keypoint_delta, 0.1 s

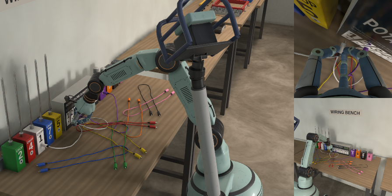R -301 960 1657, -42 89 17, 39 1 92, 5, tips 0 -18 146, 7 5 146, -3 5 142. Base. Camera 1005, 1 45 90, 100 -3 0

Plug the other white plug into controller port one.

R494500503496500490504500510t500523488i473483477m519486484 B500500500
